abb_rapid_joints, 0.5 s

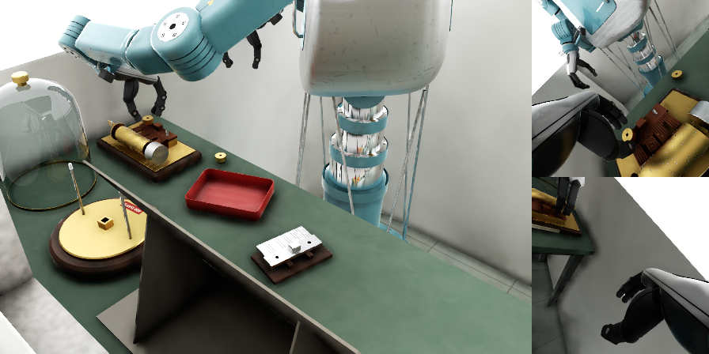R joints -2 13 -43 134 -22 -91 39, 323 -89 95, 0 0 -100, 100 0 0, 55, tips 15 12 124, 21 82 126, 4 82 125. L joints 57 31 -56 66 92 -91 -101, 467 196 80, 0 -1 -100, 58 82 -1, 31, tips 15 -24 124, 24 -70 125, 7 -70 125. Torso joints 310. Base. Camera -24 1139 617, 19 -80 -57, -98 -22 -1
T_ROB_R: MoveAbsJ [-2.1,12.6,-42.8,134.1,-22.3,-91.0,38.9], vmax, fine, tool0;
T_ROB_R: g_MoveTo 54.8;
T_ROB_R: Set_thumb [15.2,12.1,124.2];
T_ROB_R: Set_index [21.1,81.8,125.6];
T_ROB_R: Set_middle [4.2,82.0,125.4];
T_ROB_L: MoveAbsJ [57.0,30.9,-56.4,65.7,92.4,-90.9,-100.7], vmax, fine, tool0;
T_ROB_L: g_MoveTo 31.0;
T_ROB_L: Set_thumb [15.4,-23.9,124.1];
T_ROB_L: Set_index [23.6,-69.9,125.4];
T_ROB_L: Set_middle [6.5,-69.8,124.8];
Set_torso [310.2];
Set_base [0.0,0.0,0.0];

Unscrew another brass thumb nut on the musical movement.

T_ROB_R: MoveAbsJ [-2.2,12.7,-42.7,134.1,-22.2,-90.9,38.9], vmax, fine, tool0;
T_ROB_R: g_MoveTo 55.2;
T_ROB_R: Set_thumb [15.3,11.4,124.4];
T_ROB_R: Set_index [21.1,82.6,125.7];
T_ROB_R: Set_middle [4.2,82.2,125.4];
T_ROB_L: MoveAbsJ [61.8,23.4,-61.8,54.4,88.7,-100.1,-120.2], vmax, fine, tool0;
T_ROB_L: g_MoveTo 30.9;
T_ROB_L: Set_thumb [15.5,-23.7,124.2];
T_ROB_L: Set_index [24.2,-70.0,125.5];
T_ROB_L: Set_middle [5.8,-70.2,124.8];
